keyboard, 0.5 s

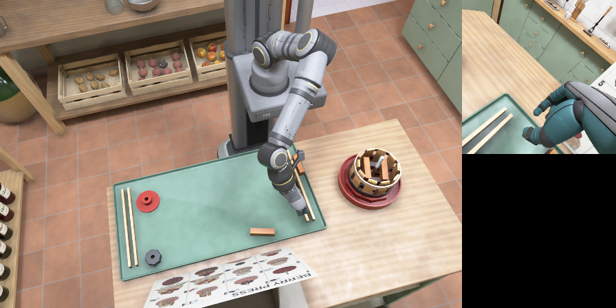R 148 1013 429, 15 97 17, 40 10 -91, 12, tips 12 22 104, 13 57 106, 6 36 62. Base. Camera 1128, -5 85 52, 100 5 0

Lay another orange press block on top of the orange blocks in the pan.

> a85 f31 s32 i4 e17 j3
